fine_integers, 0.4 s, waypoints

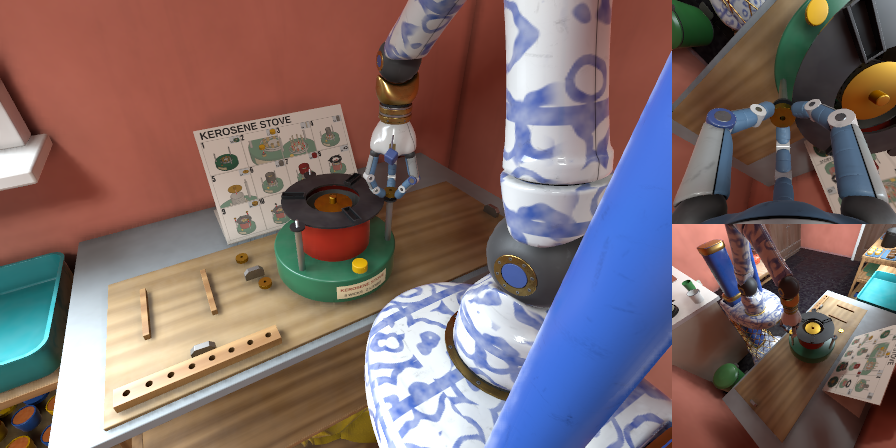R 420 -52 990, 0 0 -100, 92 38 0, 22, tips 0 -20 146, 17 9 145, -17 8 146. Base. Camera -107 336 1366, 73 -36 -58, -46 -89 -3
41983,-5207,98998,17447,26081,11,2239,0,-2046,14556,1660,854,14509,-1659,809,14564,0,0,0

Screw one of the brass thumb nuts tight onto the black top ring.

41989,-5180,98823,27510,15132,-45,789,0,-1061,14185,751,256,14010,-624,86,14040,-1,14,1
